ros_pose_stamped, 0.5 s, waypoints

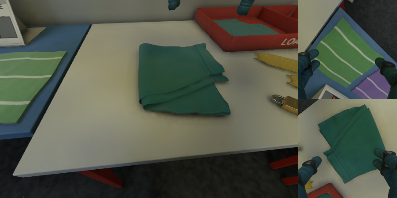R 407 -190 989, -4 2 -100, 62 78 -1, 98, tips 0 -58 146, 12 57 147, -12 57 147. L 461 291 1027, -1 -1 -100, -48 88 0, 105, tips 0 62 146, 12 -61 147, -12 -61 147. Base. Head -16 50. Camera 182 -21 1040, 62 -18 -77, -27 -96 0
right_pose: {position: {x: 0.4067, y: -0.1899, z: 0.9888}, orientation: {x: -0.328, y: -0.944, z: -0.002, w: 0.022}}
right_gripper: {position: 0.0977}
right_thumb: {thumb_x: 0.0000, thumb_y: -0.0581, thumb_z: 0.1460}
right_index: {index_x: 0.0115, index_y: 0.0569, index_z: 0.1470}
right_middle: {middle_x: -0.0115, middle_y: 0.0565, middle_z: 0.1470}
left_pose: {position: {x: 0.4607, y: 0.2910, z: 1.0274}, orientation: {x: 0.246, y: -0.969, z: 0.003, w: 0.004}}
left_gripper: {position: 0.1051}
left_thumb: {thumb_x: 0.0000, thumb_y: 0.0616, thumb_z: 0.1456}
left_index: {index_x: 0.0115, index_y: -0.0606, index_z: 0.1465}
left_middle: {middle_x: -0.0115, middle_y: -0.0606, middle_z: 0.1468}
base: {forward: 0.0000, left: 0.0000, turn_left: 0.000}
head: {pan: -0.278, tilt: 0.874}

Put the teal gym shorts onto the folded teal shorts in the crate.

right_pose: {position: {x: 0.3793, y: -0.1136, z: 0.9947}, orientation: {x: -0.112, y: -0.993, z: -0.003, w: 0.043}}
right_gripper: {position: 0.1042}
right_thumb: {thumb_x: 0.0000, thumb_y: -0.0620, thumb_z: 0.1451}
right_index: {index_x: 0.0115, index_y: 0.0607, index_z: 0.1461}
right_middle: {middle_x: -0.0115, middle_y: 0.0607, middle_z: 0.1470}
left_pose: {position: {x: 0.4606, y: 0.2908, z: 1.0274}, orientation: {x: 0.246, y: -0.969, z: 0.003, w: 0.004}}
left_gripper: {position: 0.1050}
left_thumb: {thumb_x: 0.0000, thumb_y: 0.0617, thumb_z: 0.1456}
left_index: {index_x: 0.0115, index_y: -0.0600, index_z: 0.1470}
left_middle: {middle_x: -0.0115, middle_y: -0.0602, middle_z: 0.1472}
head: {pan: -0.276, tilt: 0.872}
